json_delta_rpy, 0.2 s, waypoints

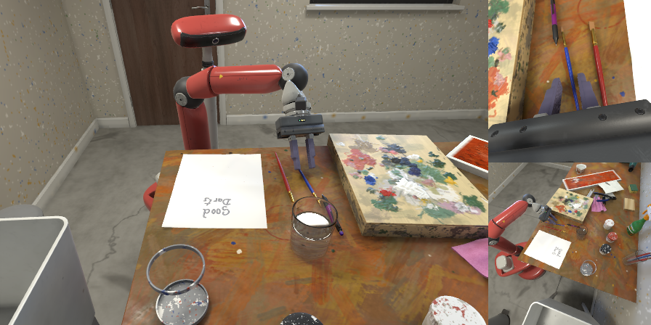R 497 -53 933, 51 -41 -76, -63 -78 0, 27. Camera 792 -631 1367, -54 63 -56, 76 65 1

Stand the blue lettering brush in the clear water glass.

{"arm": {"position": {"x": -3.4, "y": -0.9, "z": -14.5}, "rotation": {"roll": 0.0, "pitch": 0.0, "yaw": 0.5}}}
